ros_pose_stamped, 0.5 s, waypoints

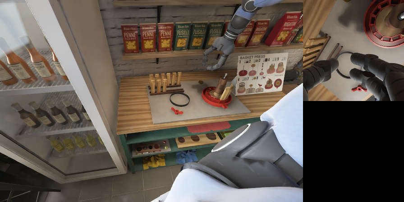R 491 -756 277, 24 3 -97, -96 -11 -24, 19, tips 0 -38 177, 15 4 174, -15 4 174. Base. Camera 120 -56 638, 60 -41 -68, -57 -82 0
pose: {position: {x: 0.4913, y: -0.7555, z: 0.2770}, orientation: {x: -0.740, y: 0.662, z: -0.082, w: 0.092}}
gripper: {position: 0.0194}
thumb: {thumb_x: 0.0000, thumb_y: -0.0382, thumb_z: 0.1768}
index: {index_x: 0.0152, index_y: 0.0040, index_z: 0.1737}
middle: {middle_x: -0.0152, middle_y: 0.0035, middle_z: 0.1740}
base: {forward: 0.0000, left: 0.0000, turn_left: 0.000}

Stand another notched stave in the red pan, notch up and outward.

pose: {position: {x: 0.6275, y: -0.6166, z: 0.2195}, orientation: {x: -0.586, y: 0.802, z: -0.097, w: 0.071}}
gripper: {position: 0.0193}
thumb: {thumb_x: 0.0000, thumb_y: -0.0377, thumb_z: 0.1768}
index: {index_x: 0.0152, index_y: 0.0039, index_z: 0.1732}
middle: {middle_x: -0.0152, middle_y: 0.0034, middle_z: 0.1741}
